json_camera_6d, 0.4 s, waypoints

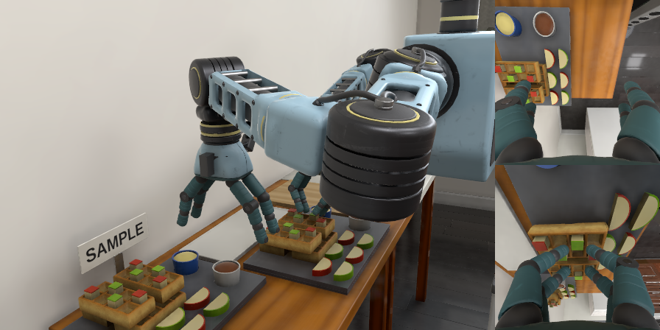R 145 98 1027, -16 99 -5, 85 11 -52, 23, tips 19 -20 131, 19 20 131, -19 19 131, -19 -19 131. L -33 92 705, 4 96 28, 86 10 -49, 112, tips 19 73 127, 19 -72 127, -19 -72 127, -19 73 128. Base. Camera 1331, -4 -96 -28
{"right": {"position": [0.145, 0.098, 1.027], "rotation": [0.503, 0.119, 0.856, 0.850, 0.111, -0.515], "gripper": 0.023, "thumb": [0.019, -0.020, 0.131], "index": [0.019, 0.020, 0.131], "middle": [-0.019, 0.019, 0.131], "ring": [-0.019, -0.019, 0.131]}, "left": {"position": [-0.033, 0.092, 0.705], "rotation": [0.501, -0.263, 0.824, 0.864, 0.103, -0.492], "gripper": 0.112, "thumb": [0.019, 0.073, 0.127], "index": [0.019, -0.072, 0.127], "middle": [-0.019, -0.072, 0.127], "ring": [-0.019, 0.073, 0.128]}, "base": [0.000, 0.000, 0.000]}

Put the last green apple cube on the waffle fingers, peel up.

{"right": {"position": [0.145, 0.078, 1.022], "rotation": [0.503, 0.120, 0.856, 0.850, 0.111, -0.515], "gripper": 0.023, "thumb": [0.019, -0.019, 0.131], "index": [0.019, 0.019, 0.131], "middle": [-0.019, 0.020, 0.131], "ring": [-0.019, -0.019, 0.131]}, "left": {"position": [-0.033, 0.092, 0.705], "rotation": [0.501, -0.262, 0.825, 0.864, 0.103, -0.492], "gripper": 0.112, "thumb": [0.019, 0.072, 0.128], "index": [0.019, -0.072, 0.128], "middle": [-0.019, -0.072, 0.128], "ring": [-0.019, 0.073, 0.127]}, "base": [0.000, 0.000, 0.000]}
